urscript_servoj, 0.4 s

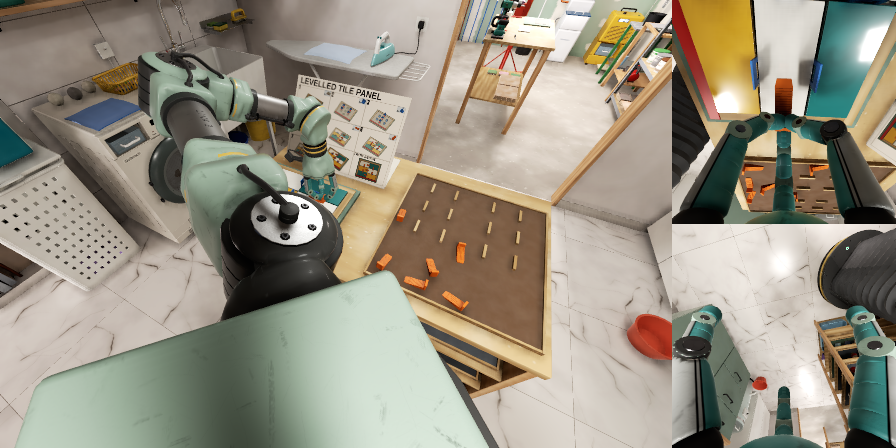R joints -9 101 12 115 -113 107 82, 344 -476 268, 0 0 -100, 0 100 0, 142, tips 0 -82 147, 71 41 147, -71 41 147. L joints 74 111 -101 101 -104 71 44, 195 629 96, 6 -6 -100, 24 97 -5, 2, tips 0 8 145, 6 -2 144, -10 -6 146. Torso joints 491. Base. Head 71 50. Camera 47 74 642, 21 61 -76, 95 -33 0
servoj([-0.1495, 1.7650, 0.2060, 1.9992, -1.9659, 1.8656, 1.4370]) # right
rq_move(0) # right
set_thumb([0.000, -0.082, 0.147]) # right
set_index([0.071, 0.041, 0.147]) # right
set_middle([-0.071, 0.041, 0.147]) # right
servoj([1.2938, 1.9290, -1.7700, 1.7614, -1.8218, 1.2438, 0.7698]) # left
rq_move(251) # left
set_thumb([0.000, 0.008, 0.145]) # left
set_index([0.006, -0.002, 0.144]) # left
set_middle([-0.010, -0.006, 0.146]) # left
set_torso([0.491])
set_base([0.000, 0.000, 0.0000])
set_head([1.2387, 0.8698])

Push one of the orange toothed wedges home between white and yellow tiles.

servoj([-0.1547, 1.7672, 0.2085, 1.9975, -1.9639, 1.8625, 1.4376]) # right
servoj([1.2891, 1.9790, -1.8190, 1.5938, -1.6913, 1.2143, 0.5193]) # left
set_thumb([0.000, -0.003, 0.138]) # left
set_index([-0.010, 0.006, 0.134]) # left
set_middle([0.010, 0.006, 0.132]) # left
set_base([0.000, 0.000, 0.0001])
set_head([1.2376, 0.8698])
